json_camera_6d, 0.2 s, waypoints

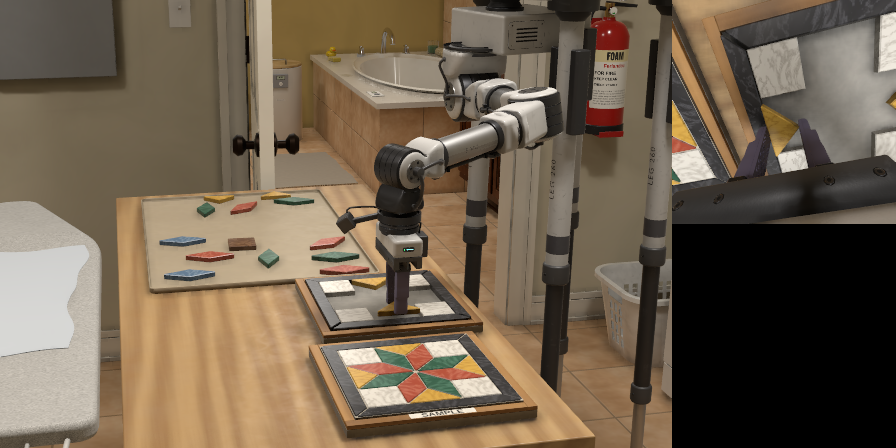R 98 125 1671, -1 96 30, -22 -29 93, 36. Base. Camera 655, 0 -96 -29
{"arm": {"position": [0.098, 0.125, 1.671], "rotation": [-0.976, 0.055, -0.211, -0.218, -0.291, 0.931], "gripper": 0.036}, "base": [0.000, 0.000, 0.000]}

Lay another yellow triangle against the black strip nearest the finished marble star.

{"arm": {"position": [0.098, 0.131, 1.673], "rotation": [-0.976, 0.054, -0.212, -0.218, -0.291, 0.932], "gripper": 0.030}, "base": [0.000, 0.000, 0.000]}
